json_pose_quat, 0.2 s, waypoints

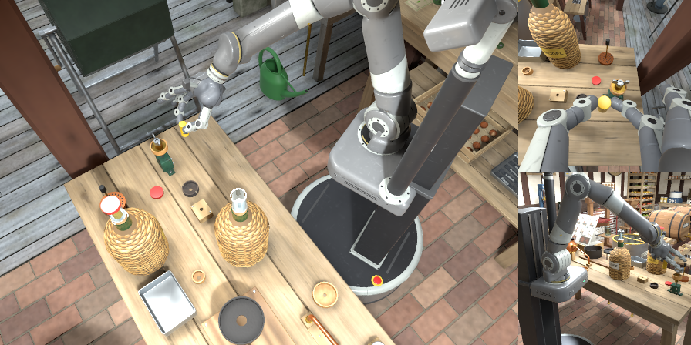R 570 342 240, 27 64 -72, 93 -36 3, 18, tips 0 -23 176, 30 101 173, 0 19 178, -30 101 174. Base. Camera -60 836 1249, 29 -41 -86, -82 -57 0
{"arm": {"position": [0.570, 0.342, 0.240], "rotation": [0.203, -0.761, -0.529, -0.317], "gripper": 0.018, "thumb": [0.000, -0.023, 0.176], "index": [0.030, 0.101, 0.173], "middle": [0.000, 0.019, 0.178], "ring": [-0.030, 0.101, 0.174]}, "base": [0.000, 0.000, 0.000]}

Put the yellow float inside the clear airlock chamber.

{"arm": {"position": [0.540, 0.351, 0.283], "rotation": [0.220, -0.730, -0.573, -0.300], "gripper": 0.004, "thumb": [0.000, -0.017, 0.174], "middle": [0.000, 0.010, 0.175]}}
